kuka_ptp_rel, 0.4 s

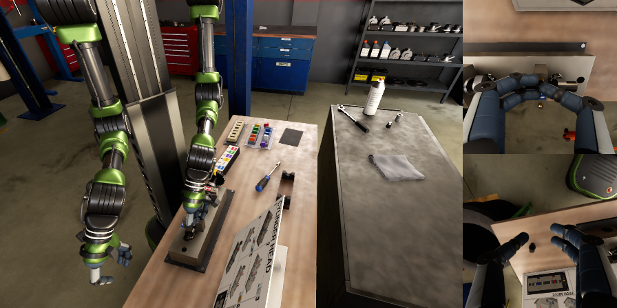R joints 24 -3 99 -27 -66 -135, 441 -432 942, 0 1 -100, -43 90 1, 35, tips 0 -27 146, 12 25 147, -12 25 147. L joints -43 14 75 17 -53 152, 452 -158 920, -1 2 -100, 43 -90 -2, 0, tips 0 8 129, 12 -10 131, -12 -5 129. Torso joints 804. Base. Camera 907 -402 1599, -59 52 -62, 68 73 -2

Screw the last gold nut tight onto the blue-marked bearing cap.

R: PTP_REL {A1 -0.05, A2 0.00, A3 0.02, A4 -0.04, A5 -0.04, A6 0.04}
R: GRIP(34.8)
L: PTP_REL {A1 0.82, A2 7.35, A3 -9.73, A4 8.44, A5 -22.40, A6 -40.91}
L: SET_thumb({thumb_x 0.0, thumb_y -2.8, thumb_z -1.2})
L: SET_index({index_x 0.0, index_y 2.1, index_z -1.1})
L: SET_middle({middle_x 0.0, middle_y 1.3, middle_z 0.0})
